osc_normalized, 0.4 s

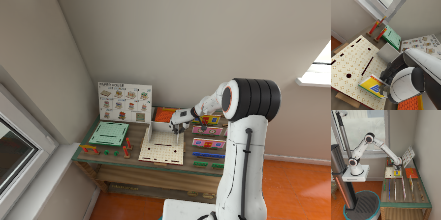R 599 144 864, 9 4 -99, 3 100 5, 0, tips 22 53 176, 34 74 178, 9 75 178, -15 61 79, -31 60 72. Base. Camera 23 165 1615, 71 8 -70, 11 -99 0

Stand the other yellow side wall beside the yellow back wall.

[0.003, -0.010, 0.002, 0.000, 0.000, 0.000, 0.96, -0.018, -0.115, 0.038, 0.015, 0.067, 0.023, 0.006, 0.061, 0.025, 0.000, 0.000, 0.000, 0.000, 0.000, 0.000, 0.000, 0.000, 0.000]
